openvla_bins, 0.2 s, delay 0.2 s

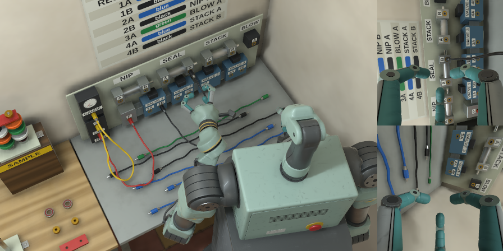R 353 -47 1909, -37 -50 79, 15 -87 -48, 42, tips 0 -29 133, 25 15 133, -25 14 132. L 40 -114 1800, -15 -75 65, 52 50 69, 42, tips 0 29 133, 25 -15 133, -25 -14 132. Base. Camera 1761, -1 -51 -86

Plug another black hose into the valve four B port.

127 128 127 128 128 128 76 128 128 128 128 128 128 128 128 128 127 129 127 128 128 128 76 128 128 128 128 128 128 128 128 128 129 127 128
